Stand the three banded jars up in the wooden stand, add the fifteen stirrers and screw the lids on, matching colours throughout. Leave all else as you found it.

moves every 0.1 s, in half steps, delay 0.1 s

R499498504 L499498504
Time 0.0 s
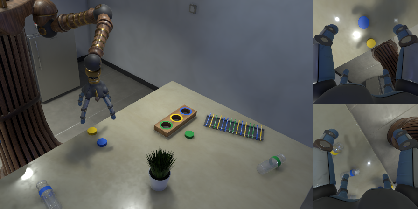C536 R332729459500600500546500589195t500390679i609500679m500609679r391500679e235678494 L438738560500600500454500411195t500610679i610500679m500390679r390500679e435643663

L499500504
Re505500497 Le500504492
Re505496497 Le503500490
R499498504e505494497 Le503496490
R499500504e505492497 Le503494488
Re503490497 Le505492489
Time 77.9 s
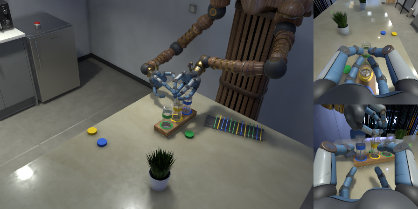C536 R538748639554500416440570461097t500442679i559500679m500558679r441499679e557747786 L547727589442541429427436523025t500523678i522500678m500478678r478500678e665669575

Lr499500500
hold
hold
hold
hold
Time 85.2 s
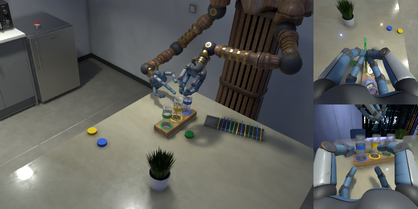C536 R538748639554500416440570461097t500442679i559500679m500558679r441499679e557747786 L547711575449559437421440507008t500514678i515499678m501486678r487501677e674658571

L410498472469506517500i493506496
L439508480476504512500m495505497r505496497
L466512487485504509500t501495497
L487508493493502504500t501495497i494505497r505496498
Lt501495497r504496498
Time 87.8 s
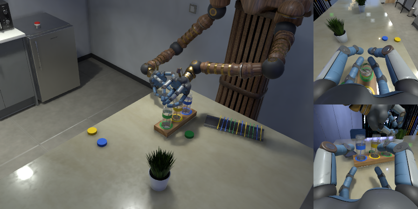C536 R538748639554500416440570461097t500442679i559500679m500558679r441499679e557747786 L531727571442541429426438525025t500522679i523500679m500478678r478500678e662669576

hold
Lt500502500i502500500m500497500r498500500
Lr498500500
hold
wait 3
L510490501502500499500
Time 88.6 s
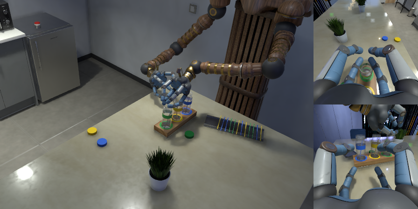C536 R538748639554500416440570461097t500442679i559500679m500558679r441499679e557747786 L531727571442541429426438525030t500524679i525500679m500475678r475500679e662669576

L519482499t500497500i497500500m500502500r503500500
L537478487509498496500t500496500i495500500m500504500r504500500
L556478476519496492500r504500500
L582484462525494490500t500497499i496500498m500503499r504500498
L604496457533494486500t500494497i492500496m500507496r508500496
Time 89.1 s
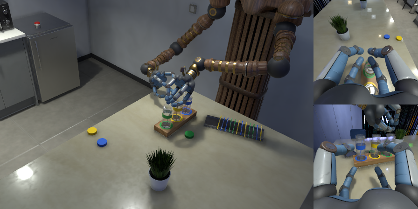C536 R538748639554500416440570461097t500442679i559500679m500558679r441499679e557747786 L541723568445550433423439518022t500521679i521500679m500479678r479500679e675664571

L619510465538494483500t500499500i500500501m500501500r501500500
L627520482538492483500t500502501i502500502r498500502
L628532501538490481500
L625538512538488481500m500499501
L619548525539488479500
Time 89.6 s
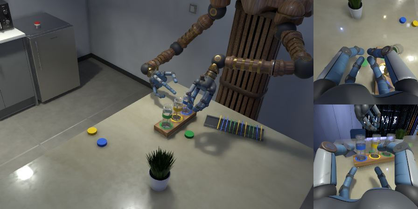C536 R538748639554500416440570461097t500442679i559500679m500558679r441499679e557747786 L574729563459577451414450493020t500520679i520500679m500480678r480500679e703661566

L613554534537488479500
L604562544537488477500
L597570555537486477500e534522503
L583578561535486476500e515532504
L569584568533486476500
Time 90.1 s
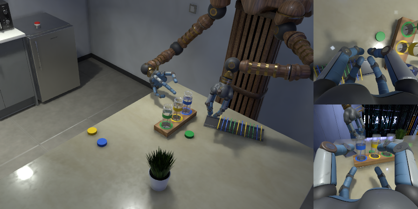C536 R538748639554500416440570461097t500442679i559500679m500558679r441499679e557747786 L605749577483596479409476467021t500521679i520500679m500480679r480500679e717667566

L552580568531488477500
L538572562526490480500
L521552545519492484500
L513534530513494489500
L506516516
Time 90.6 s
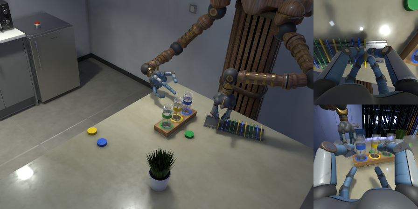C536 R538748639554500416440570461097t500442679i559500679m500558679r441499679e557747786 L614766591499600499410499456021t500521679i520500679m500480679r480500679e715678568

hold
hold
hold
L502510501
L501522502
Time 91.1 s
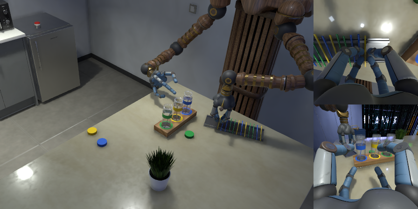C536 R538748639554500416440570461097t500442679i559500679m500558679r441499679e557747786 L614768592500600500410500456021t500521679i520500679m500480679r480500679e714679568

L501528504
L501524504
L492514506
L484504506
L491502504
